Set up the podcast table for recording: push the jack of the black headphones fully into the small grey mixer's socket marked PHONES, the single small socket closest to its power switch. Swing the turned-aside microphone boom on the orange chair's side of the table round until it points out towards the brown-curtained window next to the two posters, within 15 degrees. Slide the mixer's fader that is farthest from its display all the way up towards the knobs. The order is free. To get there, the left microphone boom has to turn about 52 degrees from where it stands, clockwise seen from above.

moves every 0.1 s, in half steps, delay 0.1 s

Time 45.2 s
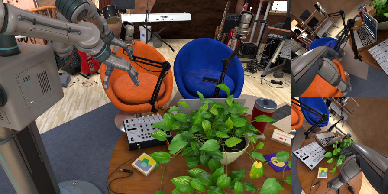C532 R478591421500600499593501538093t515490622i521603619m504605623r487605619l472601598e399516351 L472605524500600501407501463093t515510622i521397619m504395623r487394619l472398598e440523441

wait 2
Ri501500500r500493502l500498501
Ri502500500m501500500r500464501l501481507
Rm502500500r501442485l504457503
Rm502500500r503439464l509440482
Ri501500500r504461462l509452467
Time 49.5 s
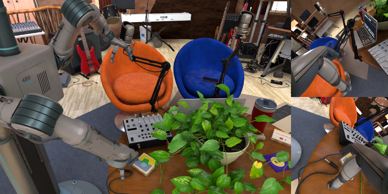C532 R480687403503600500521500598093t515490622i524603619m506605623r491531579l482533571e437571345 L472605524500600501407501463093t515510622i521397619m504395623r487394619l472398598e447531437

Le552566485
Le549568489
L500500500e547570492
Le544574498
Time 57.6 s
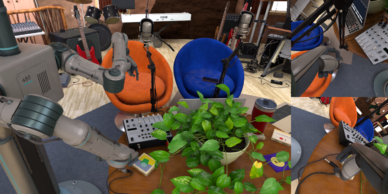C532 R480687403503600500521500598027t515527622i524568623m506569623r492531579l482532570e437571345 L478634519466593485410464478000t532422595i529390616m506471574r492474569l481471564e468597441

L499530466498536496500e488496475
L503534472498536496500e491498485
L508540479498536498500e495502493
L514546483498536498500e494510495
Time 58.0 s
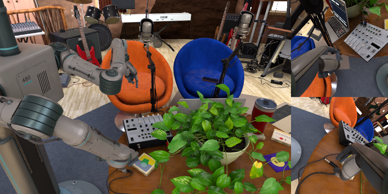C532 R480687403503600500521500598027t515527622i524568623m506569623r492531579l482532570e437571345 L478641513466594493406466504000t532422595i529390616m506471574r492474569l481471564e466597437

L515550485498538496500e496512500
L515550487496538496500e498514502
L515550487496536496500
L517550488498536496500
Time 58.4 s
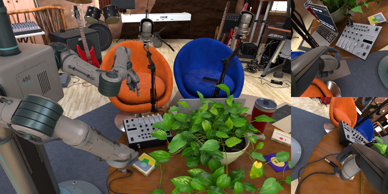C532 R480687403503600500521500598027t515527622i524568623m506569623r492531579l482532570e437571345 L482652510468595501410469532000t532422595i529390616m506471574r492474569l481471564e466600437

L515546489498536496500
L513542489498532496500
L511536491498526496500
L507524495500518498500
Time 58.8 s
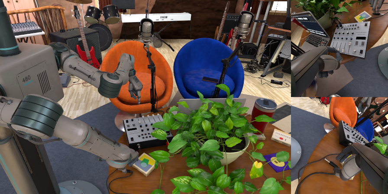C532 R480687403503600500521500598027t515527622i524568623m506569623r492531579l482532570e437571345 L485662507472596508420472554000t532422595i529390616m506471574r492474569l481471564e465602438

L504514496500510498500
hold
hold
hold
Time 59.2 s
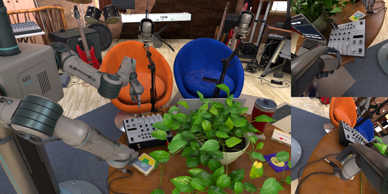C532 R480687403503600500521500598027t515527622i524568623m506569623r492531579l482532570e437571345 L486665507474596509424473559000t532422595i529390616m506471574r492474569l481471564e465602438

R500512502
R499524506
R499528506
R500528504500502500500
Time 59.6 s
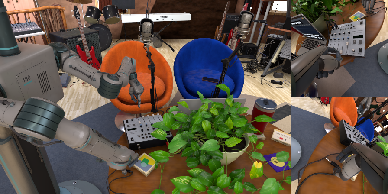C532 R480691404502600500521500598027t515527622i524568623m506569623r492531579l482532570e438575345 L486665507474596509424473559000t532422595i529390616m506471574r492474569l481471564e465602438

R500522502
R500512500
hold
hold
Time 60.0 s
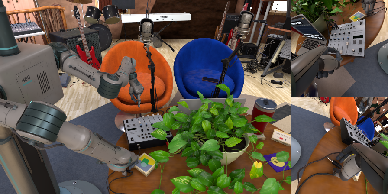C532 R480693404503600499522500598027t515526622i524568623m506569623r492531579l482532570e438577346 L486665507474596509424474559000t532422595i529390616m506471574r492474569l481471564e465602438

R500508500t500505500i500497500m500495500
R498504500
Ri500497500m500494500
Rt500505500i500496500m500494500
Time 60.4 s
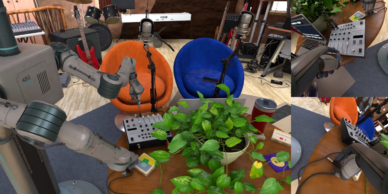C532 R480693404502600499522500598022t515528622i524566623m506564623r492531579l482532570e438577346 L486665507474596509424473559000t532422595i529390616m506471574r492474569l481471564e465602438

Rt500505500m500494500
Rt500506500i500496500m500494500
Rt500507500i500496500m500494500
Rt500507499i500496499m500494499
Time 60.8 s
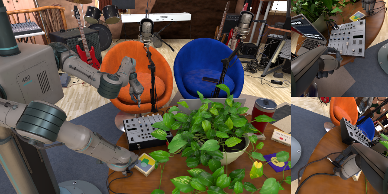C532 R480693404503600499522500598014t515530623i524561623m506557623r492531579l482532570e438577346 L486665507474596509424473559000t532422595i529390616m506471574r492474569l481471564e465602438

Rt500507499i500496499
Rt500502499i500496499m500500499
Ri500501500
hold
